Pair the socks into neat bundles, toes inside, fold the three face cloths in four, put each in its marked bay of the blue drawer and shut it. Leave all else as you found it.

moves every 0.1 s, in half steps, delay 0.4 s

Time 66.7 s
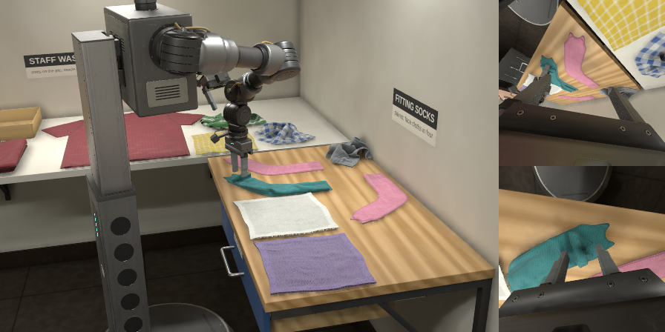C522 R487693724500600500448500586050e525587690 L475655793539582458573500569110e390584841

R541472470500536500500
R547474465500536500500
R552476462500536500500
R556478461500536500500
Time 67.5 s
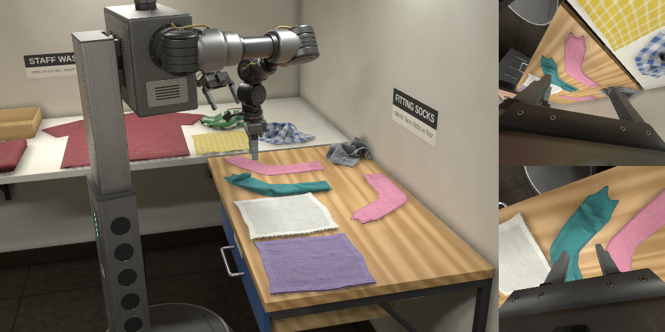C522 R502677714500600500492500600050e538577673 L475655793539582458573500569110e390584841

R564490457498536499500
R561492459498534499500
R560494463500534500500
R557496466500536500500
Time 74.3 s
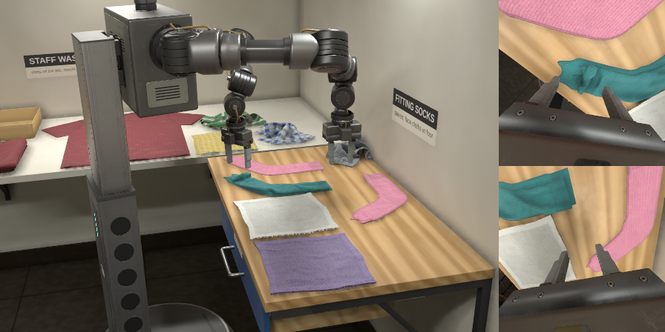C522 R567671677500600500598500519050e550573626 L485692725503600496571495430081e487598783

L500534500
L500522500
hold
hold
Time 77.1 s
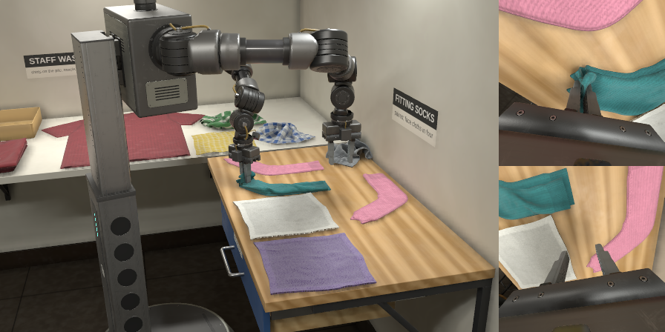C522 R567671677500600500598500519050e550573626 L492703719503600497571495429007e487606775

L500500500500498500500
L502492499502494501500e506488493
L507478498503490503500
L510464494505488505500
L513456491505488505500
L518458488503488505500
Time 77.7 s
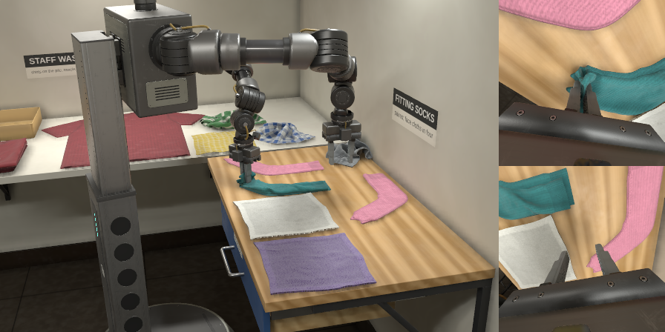C522 R567671677500600500598500519050e550573626 L492702718503600497572496431007e488605775

L525462486501488502500
L528466483500488500500
L531472479500488500500e516466473
L533476478500488500500e519456468
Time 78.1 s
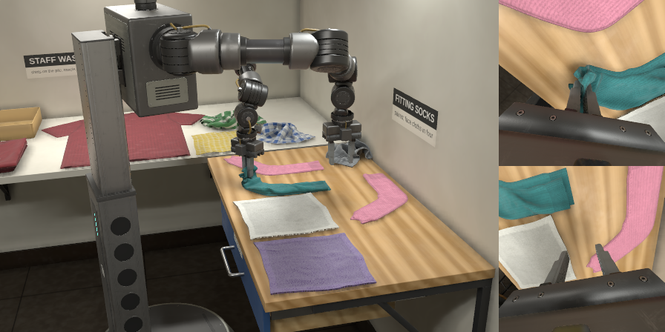C522 R567671677500600500598500519050e550573626 L495695717500600500577500437007e491600772

L535478477502488501500
L537482479500488500500
L537488477500488500500
L539496478500488500500
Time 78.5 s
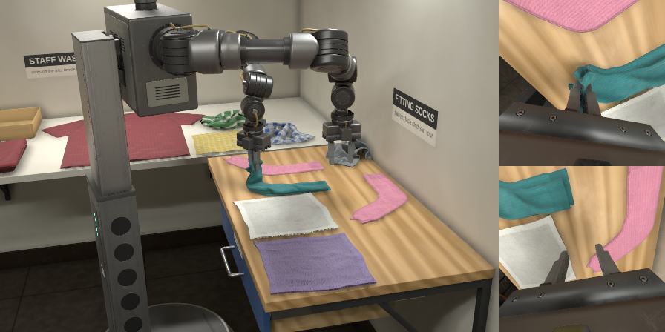C522 R567671677500600500598500519050e550573626 L501689713500600500582500443007e494593767

L540500476500488500500
L538502473500486500500
L538506475501486498500
L535512477501486498500
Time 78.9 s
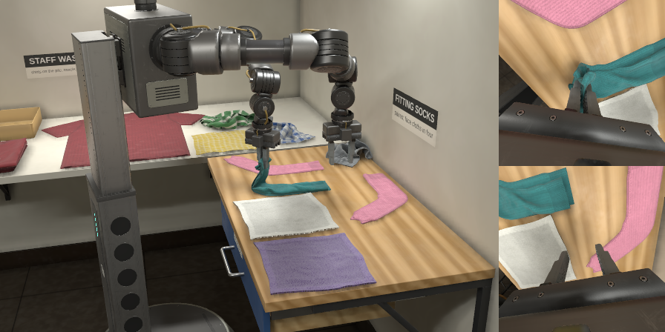C522 R567671677500600500598500519050e550573626 L509686708500600500587501450007e495590761

L534522480500486500500
L529530483500486500500
L523538485500484500500
L515540490501484498500
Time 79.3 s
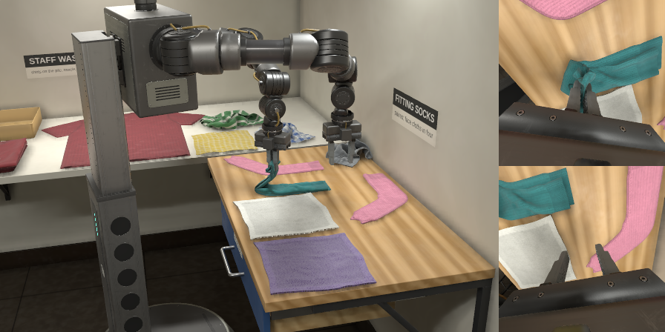C522 R567671677500600500598500519050e550573626 L517687703500600501591500459007e496591753

L510532494499488498500
L504520499
L500510500500498500500
hold
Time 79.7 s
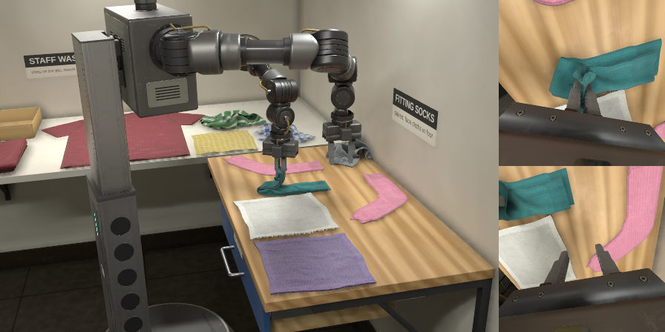C522 R567671677500600500598500519050e550573626 L522694700499600501595501469007e495597746

hold
hold
hold
hold
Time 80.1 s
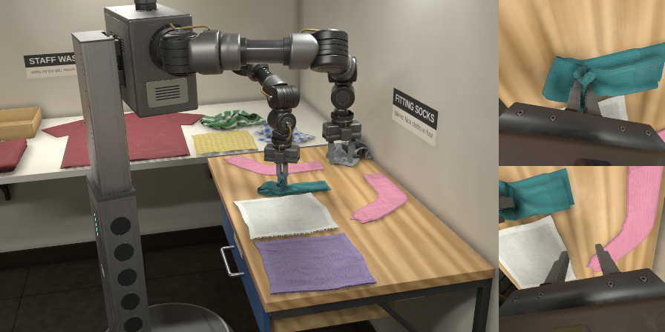C522 R567671677500600500598500519050e550573626 L522697700500600500596500471007e494599745

hold
hold
hold
hold
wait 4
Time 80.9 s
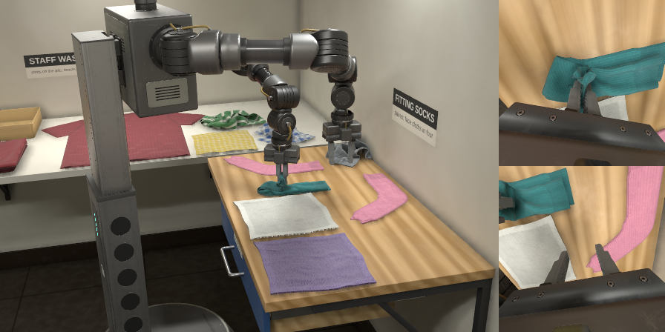C522 R567671677500600500598500519050e550573626 L522697700500600501596500471007e494599745

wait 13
L500498500500500500511
L500496500500500500525
L500494500
L500492500500498500516
L500488500
L500486500
L499490502
hold
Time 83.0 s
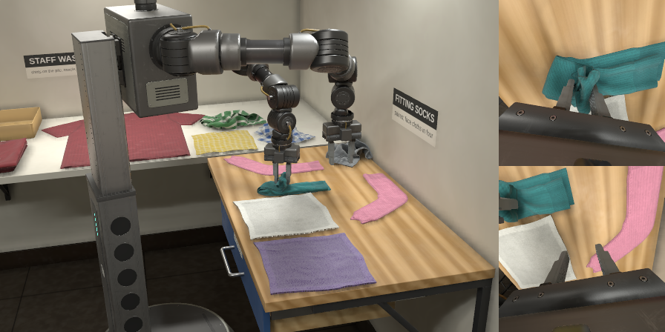C522 R567671677500600500598500519050e550573626 L522696700500600501596500471037e494598745

hold
hold
hold
hold
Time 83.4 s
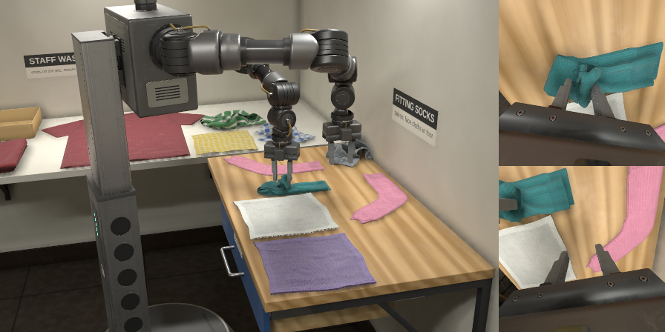C522 R567671677500600500598500519050e550573626 L522694700500600501596500472037e495597746

L498486499
L498470501500500500503
L498442506
L495422511498500499500
L490420520494494500500
L486434529487486501500
L478450542481478501500e491478599
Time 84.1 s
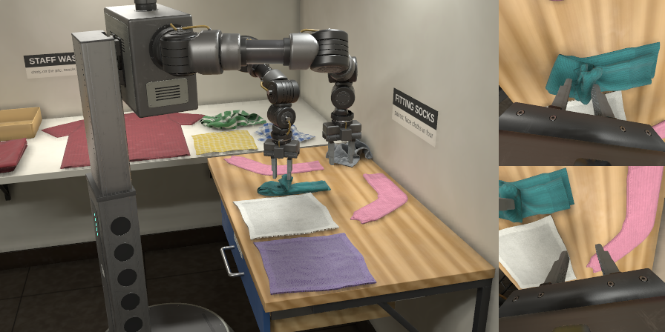C522 R567671677500600500598500519050e550573626 L522690700500600501596500472040e496594748

L472462550477476500504e481486615
L464468563477474500500e466498630
L460470570477474500505
L456474577479476500500
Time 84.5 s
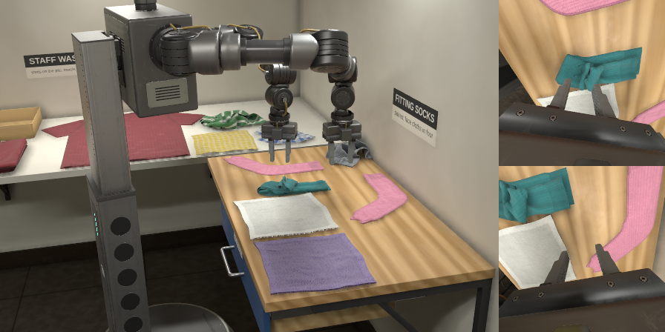C522 R567671677500600500598500519050e550573626 L520676704501600495597498478040e496586763

L454480579479480500500
L454484579481482501500
L456486579483482502500
L455488581485482500500
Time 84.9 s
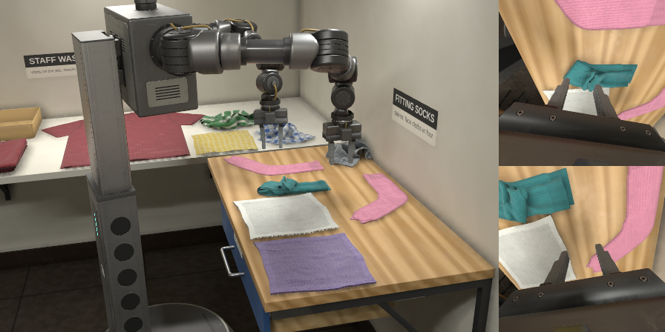C522 R567671677499600500598500519050e550573626 L513669717503598479600496496045e487587789

L453490580485484500503
L453492580485486500500e402498585
L455494581487486501500
L455494581487486501500
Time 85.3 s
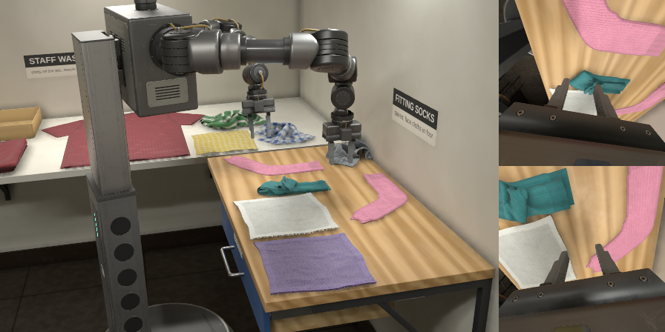C522 R567671677500600500598500519050e550573626 L504665734507594468599496510045e471589812

L453496580487486501500
L455496581487488501500
L456496579490488499500
L465498561492490500500
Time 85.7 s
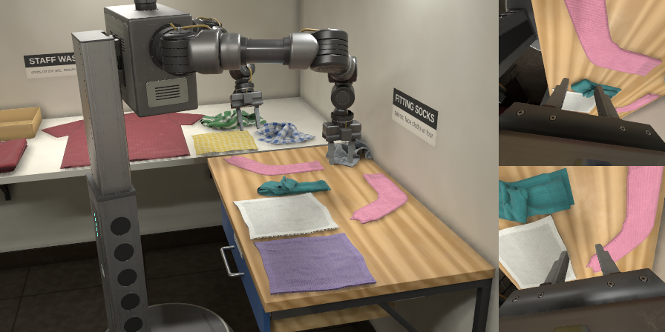C522 R567671677500600500598500519050e550573626 L494664750511591460598497521048e449589829

L477500537
L491500518498498501500
hold
hold
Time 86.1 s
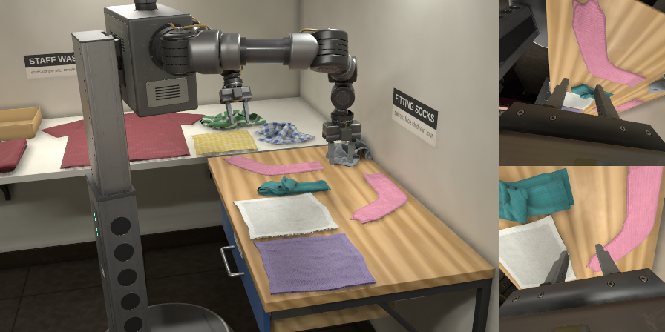C522 R567671677500600500598500519050e550573626 L485663767515588454595499530048e428588838

hold
L500500500
R496500505
R494504515
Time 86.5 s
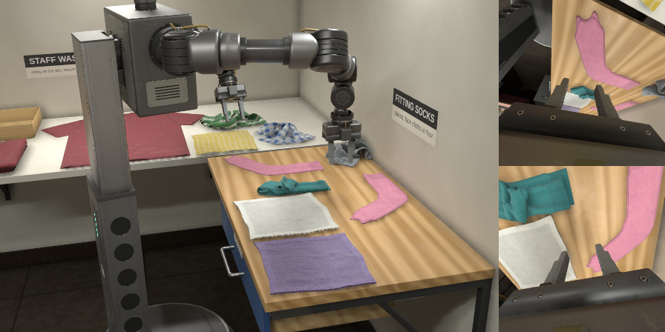C522 R567671677500600500598500519050e550573626 L483663770515587453595500531048e425588839

R489512532
R483518553
R479522569
R477522575
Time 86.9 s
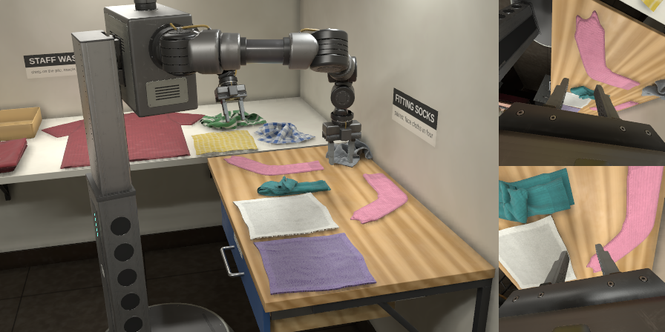C522 R567671678500600500598500519050e550574627 L483663770515587453595500531048e425588839

R477522575
R476524572
R479520561
R486514544
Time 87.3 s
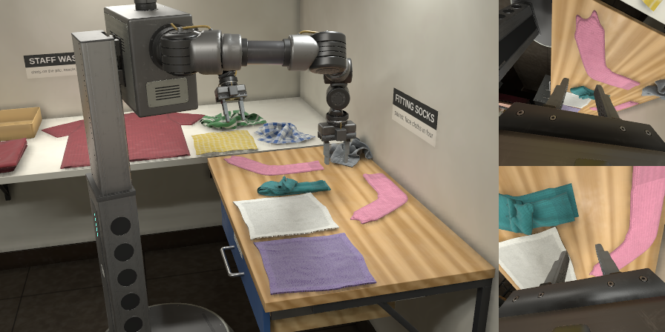C522 R563675689499600500598501519050e549577639 L483663770515587453595500532048e425588839

R493508525
hold
R500500500
hold
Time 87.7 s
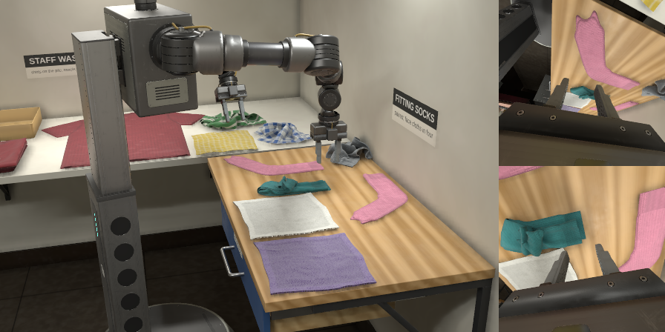C522 R559679702499600500598501519050e546581651 L483663770515587453595500532048e425588839

hold
R498506499
R496514501499502502497
R491530502499502504500
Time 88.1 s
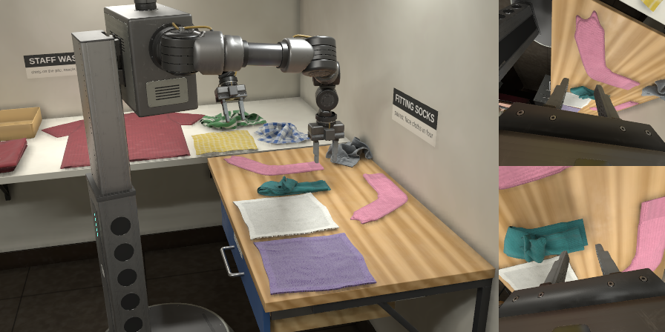C522 R558680704499600500598501519050e546582652 L483663770515587453595500531048e425588839

R489542501498500506500
R489550501498500506496
R491550502498500506497
R493550502500500506500
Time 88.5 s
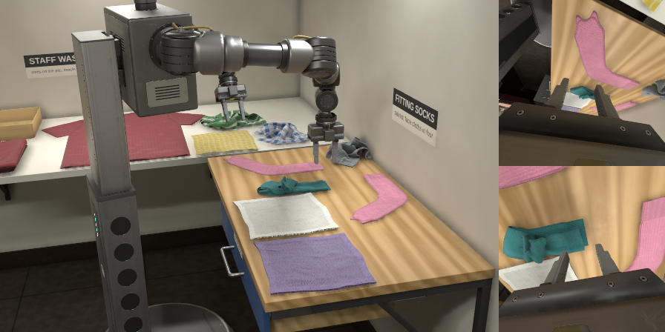C522 R558682704499600500598501518050e545584653 L483663770515587453595500531048e425588839

R494550500500500506500
R496550499498500506500
R498548499
R500536500
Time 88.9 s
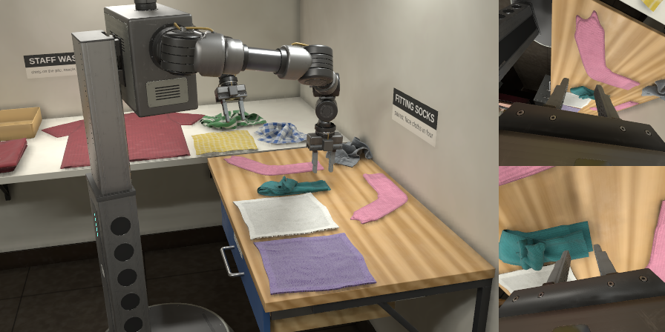C522 R556692705494600499598506518044e543591657 L483663770515587453595500532048e425588839

R500524500
hold
hold
hold
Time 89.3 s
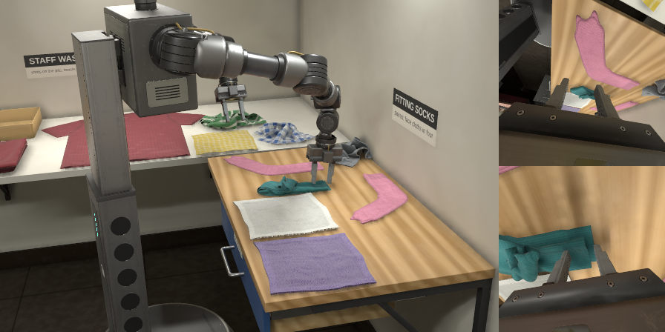C522 R555702705491600498598509518044e540598661 L483663770515587453595500532048e425588839

R496510499499500502493
R492510498499500502486
R490510497
R486508496501500502479
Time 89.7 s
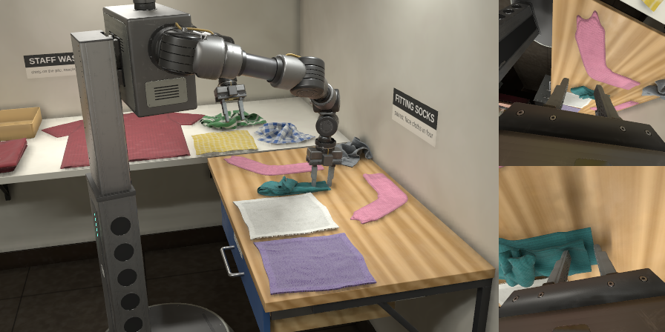C522 R555703705492600498598508518044e540598661 L483663770515587453595500531048e425588839

R486508496
R487506494499500502493
R486506496
R488506497499500502493
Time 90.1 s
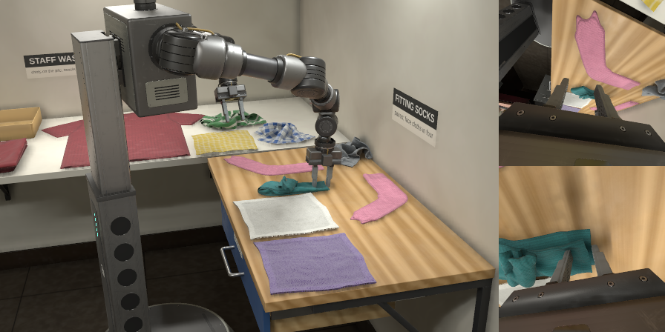C522 R555703705492600498598508518024e540598660 L483663770515587453595500531048e425588839

R488506497
R491504495500500500495
R491504495500500500495
R493506496
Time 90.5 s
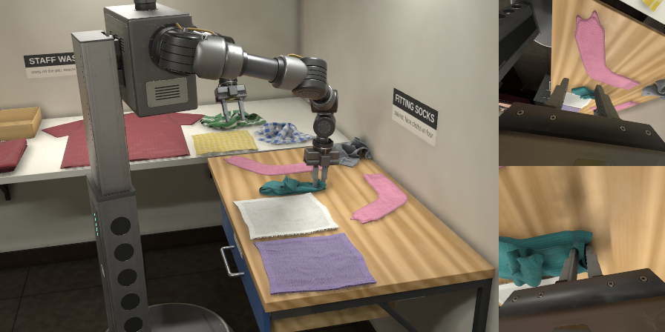C522 R553703705492600498598508518011e541598659 L483663770515587453595500532048e425588839

hold
hold
R496504499499500502490
hold
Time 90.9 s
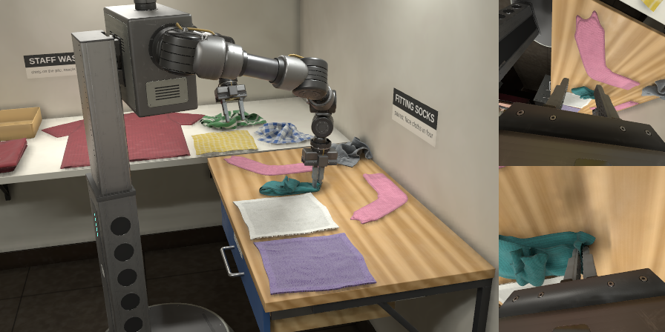C522 R551703704492600499598508518006e541598658 L483663770515587453595500532048e425588839

hold
R499498498499500498500
R496492499500502492500
R492478498500506485500
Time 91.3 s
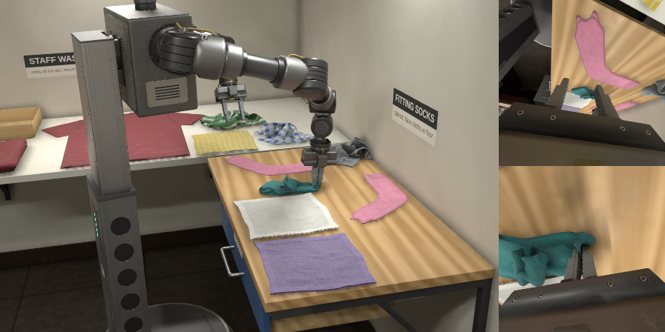C522 R551703704491600499598509518005e541598658 L483663770515587453595500532048e425588839

R486464498501508480500
R482456497501508480500
R478458498501508482500
R473464499499508487500
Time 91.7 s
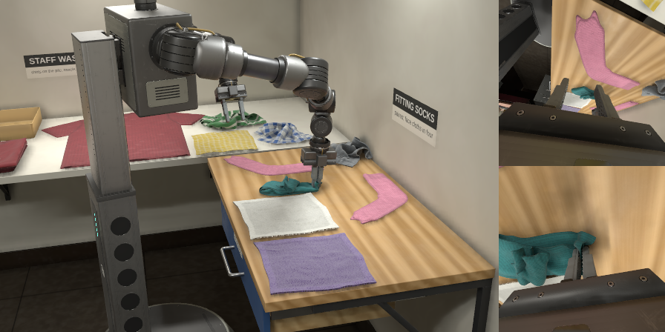C522 R550702704495600498598505517005e542597656 L483663770515587453595500531048e425588839

R469468500499508489500
R465470499498508491500
R463472498498508491500
R461474498500508492500
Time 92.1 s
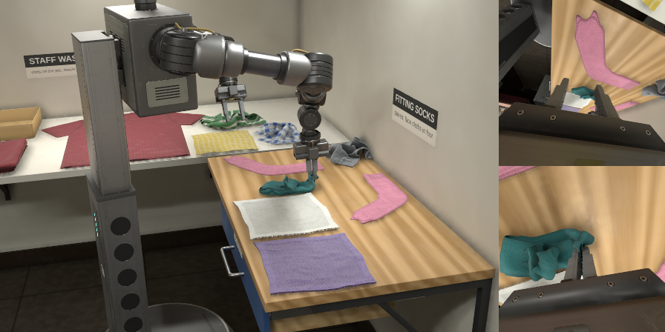C522 R546694704508600499599492511005e544592653 L483663770515587453595500531048e425588839

R459478497500508492500e497486520
R459484497500506492500e493478531
R457488499498506491500e490474543
R455492498498508491500e486474550
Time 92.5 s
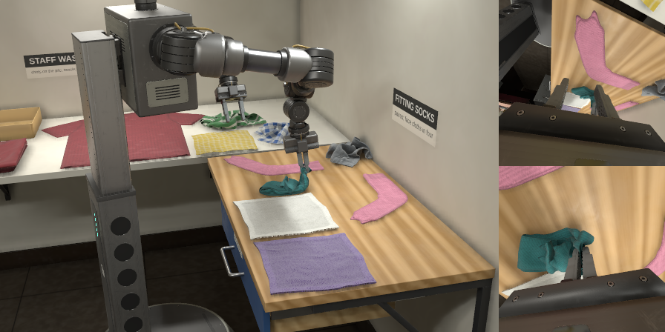C522 R539688703514599498599486506005e544589655 L483663770515587453595500531048e425588839

R455494498499508489500e483478553
R457498497501508490500e480490549
R455504496501510490500e474494555
R457512497501510490500e469496562
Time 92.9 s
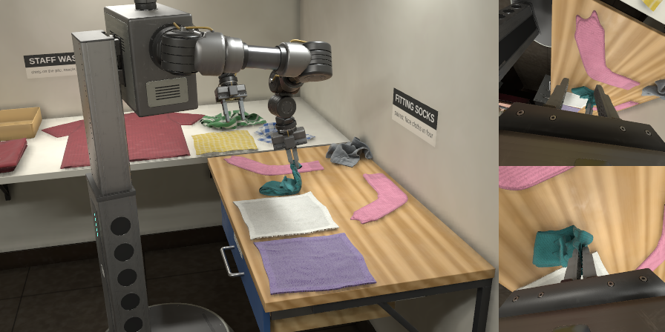C522 R531684703520598497598480501005e543585662 L483663770515587453595500531048e425588839

R461520498501510488500e465510561
R469528500502510486500
R475534499502510486500
R486530498501508490500
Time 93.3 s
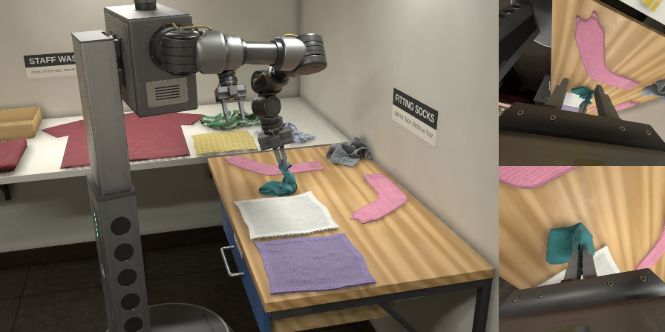C522 R521685702528596496596472494005e538583673 L483663770515587453595500531048e425588839

R494520498502506494500
hold
R501504498
hold
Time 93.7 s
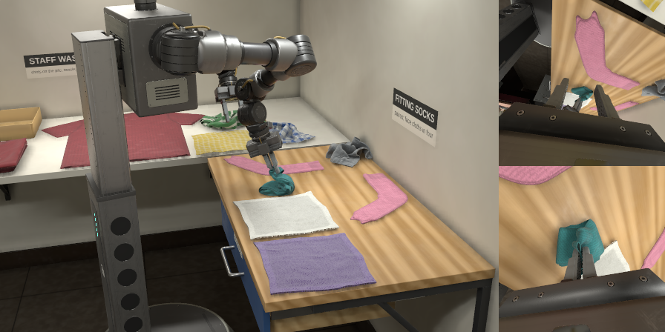C522 R516690702535593495593464488005e531589682 L483663770515587453595500531048e425588839

hold
hold
R491506502499500504500
R484510504500500506513
